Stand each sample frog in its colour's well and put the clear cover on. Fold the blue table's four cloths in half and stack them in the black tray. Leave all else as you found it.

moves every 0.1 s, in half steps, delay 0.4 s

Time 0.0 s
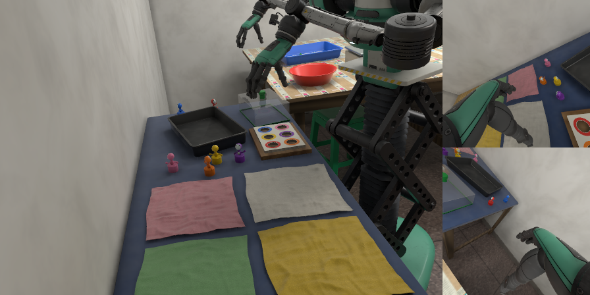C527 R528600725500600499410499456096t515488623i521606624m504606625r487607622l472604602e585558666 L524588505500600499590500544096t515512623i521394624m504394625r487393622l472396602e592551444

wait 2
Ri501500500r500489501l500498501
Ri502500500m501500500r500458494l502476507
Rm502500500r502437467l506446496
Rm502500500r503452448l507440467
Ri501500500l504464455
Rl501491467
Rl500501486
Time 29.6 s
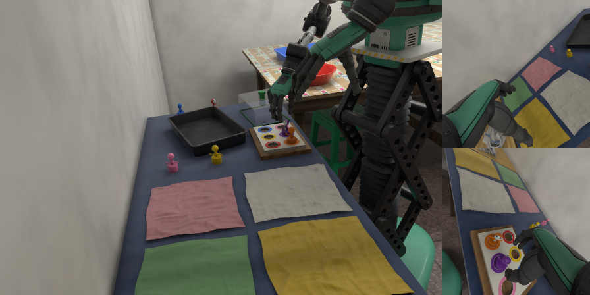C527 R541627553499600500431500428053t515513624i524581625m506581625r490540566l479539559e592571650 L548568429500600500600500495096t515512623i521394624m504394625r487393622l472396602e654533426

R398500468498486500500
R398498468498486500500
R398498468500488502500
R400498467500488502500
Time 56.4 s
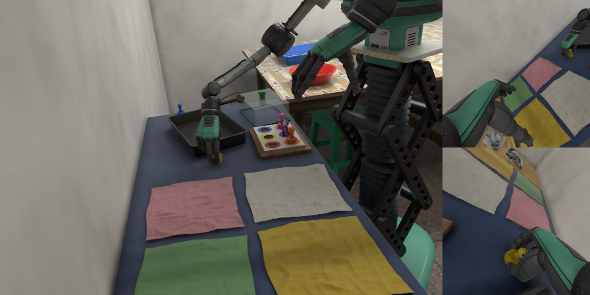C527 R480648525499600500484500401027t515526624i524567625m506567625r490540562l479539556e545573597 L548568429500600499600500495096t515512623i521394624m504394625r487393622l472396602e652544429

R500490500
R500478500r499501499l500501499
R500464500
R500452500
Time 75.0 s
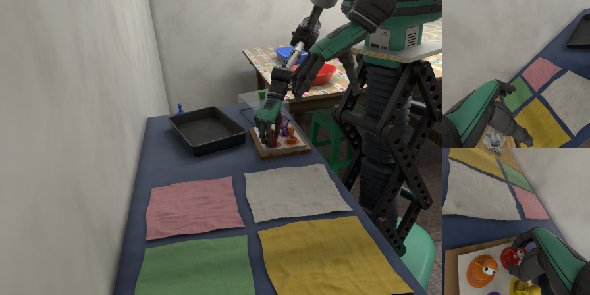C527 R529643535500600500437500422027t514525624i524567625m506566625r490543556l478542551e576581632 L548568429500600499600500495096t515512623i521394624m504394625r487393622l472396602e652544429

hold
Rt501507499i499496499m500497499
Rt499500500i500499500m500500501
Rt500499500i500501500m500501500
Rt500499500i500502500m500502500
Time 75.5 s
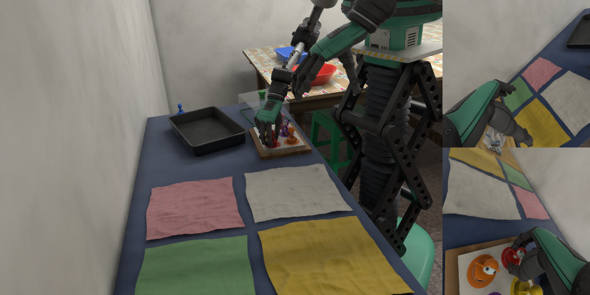C527 R529644535500600500437500422027t515525624i524567625m506566625r490543556l478542551e576581632 L548568429500600499600500495096t515512623i521394624m504394625r487393622l472396602e652544429

Rt500499500i500503500m500502500
Rt500498500i500503500m500503500
Rt500492500i500509500m500509500r500498503l500499502
Ri500509500m500510500r500497504l501497503
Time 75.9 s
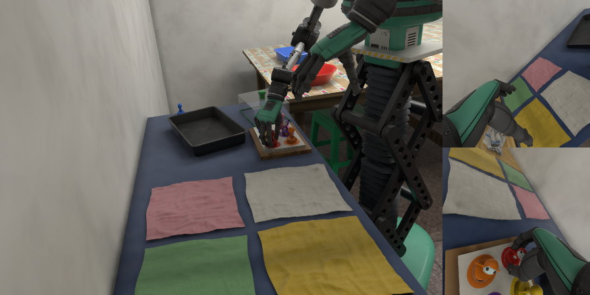C527 R529644535500600500437500422029t514523624i524568626m506567626r490543556l478542551e576581632 L548568429500600499600500495096t515512623i521394624m504394625r487393622l472396602e652544429

Rr500498506l501498505
hold
Rl500499503
Rr500500502l500500502
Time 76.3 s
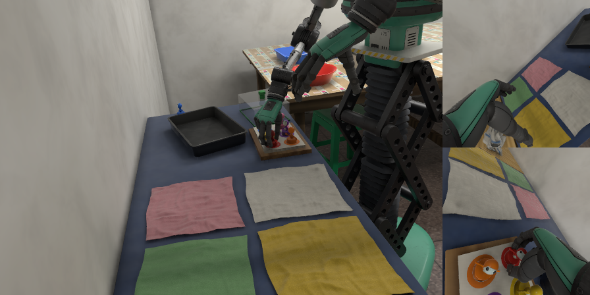C527 R529644535500600500437500422038t514520624i524573626m506572625r490542557l478541552e576581632 L548568429500600499600500495096t515512623i521394624m504394625r487393622l472396602e652544429

Rr500500502
Rr500500502l501500502
Rr500500502
Rl500500501
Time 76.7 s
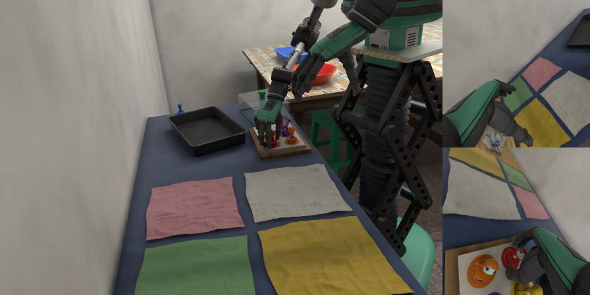C527 R529644535500600500437500422050t514515624i524579626m506579626r490540563l478539558e576581632 L548568429500600499600500495096t515512623i521394624m504394625r487393622l472396602e652544429

hold
R500498500t501498500i500502500m500502500
R500490500
R500480500t500498500
R500466500
R500454500
R500438500
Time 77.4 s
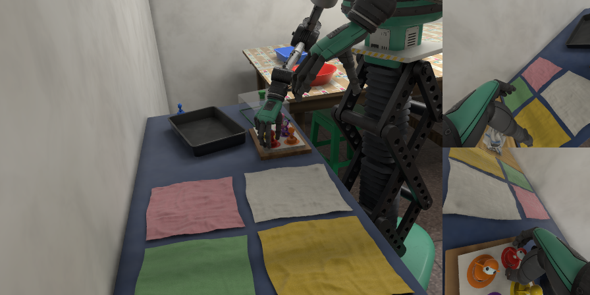C527 R529643535500600500437500422052t515514624i524580626m506580626r490540566l478539560e576581632 L548568429500600499600500495096t515512623i521394624m504394625r487393622l472396602e652544429

R496426501500502500500
R479424517500506500500
R459434536500512500500
R440458557500518500500
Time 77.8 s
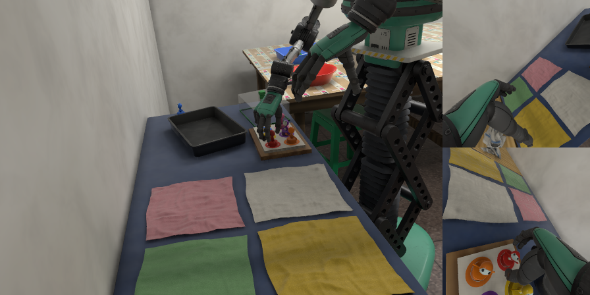C527 R529636535500600500437500422054t515513624i524581626m506581626r490540566l478539560e575580634 L548568429500600499600500495096t515512623i521394624m504394625r487393622l472396602e652544429

R428482567500522500500
R423498572502522500500
R422500574502522500500e487466530
R424500574500520500500e487466530
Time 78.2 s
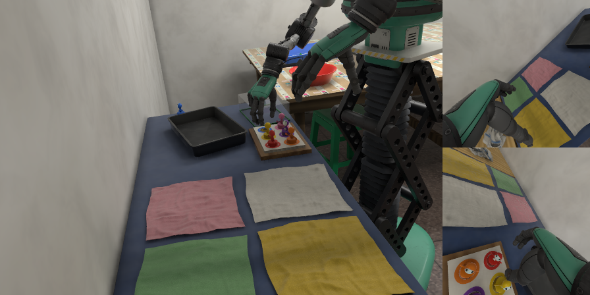C527 R524622540500600499433499426054t515512624i524581626m506581626r490540566l478539560e572577637 L548568429500600499600500495096t515512623i521394624m504394625r487393622l472396602e652544429

R424498576500520500500
R426500578500522500500
R428498579500524500500
R431502580500526500500
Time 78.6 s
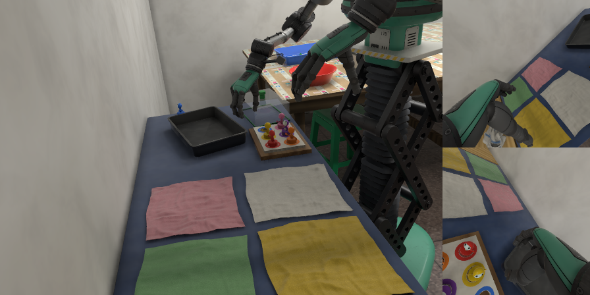C527 R509621554500600500422500437054t515512624i524581626m506581626r490540566l478539560e570571643 L548568429500600499600500495096t515512623i521394624m504394625r487393622l472396602e652544429

R431502581502526502500
R433500582502526502500
R433500584502526500500
R433500584500524500500
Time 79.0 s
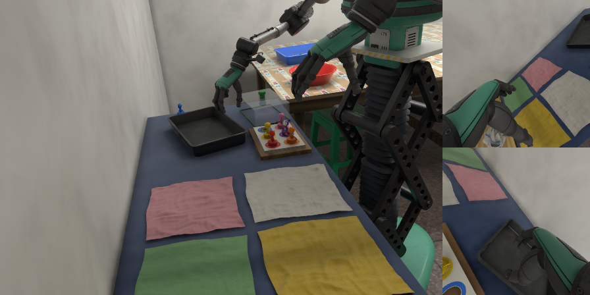C527 R494622570500600500414500450054t515512624i524581626m506581626r490540566l478539560e569565648 L548568429500600499600500495096t515512623i521394624m504394625r487393622l472396602e652544429

R433502584500524502500
R433500582500524502500
R433500584502524500500
R435500584502524500500
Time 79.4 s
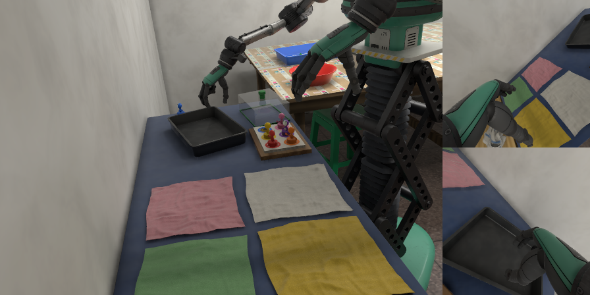C527 R481622587501600500406501466054t515512624i524581626m506581626r490540566l478539560e568563650 L548568429500600499600500495096t515512623i521394624m504394625r487393622l472396602e652544429

R435502584500524500500
R435502582500524502500
R433502582500524502500
R437502581502524500500
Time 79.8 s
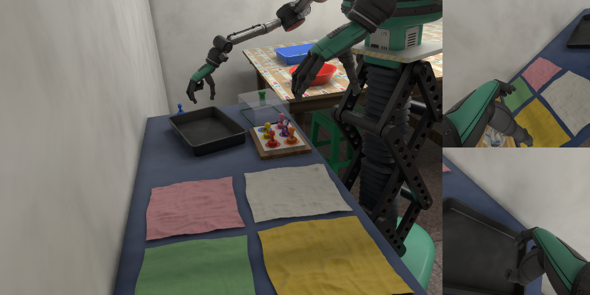C527 R468623603500600500402500482054t515512624i524581626m506581626r490540566l478539560e565561650 L548568429500600499600500495096t515512623i521394624m504394625r487393622l472396602e652544429

R440502575502522500500
R447500570502520500500
R451502563500518502500
R458502554502518502500
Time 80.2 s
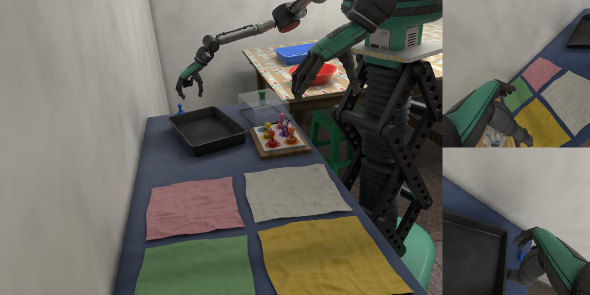C527 R454623620500600499400500498054t515512624i524581626m506581626r490540566l478539560e560561646 L548568429500600499600500495096t515512623i521394624m504394625r487393622l472396602e652544429

R464504545502516502500
R474508534502512500500
R479514527500508500500
R487522518
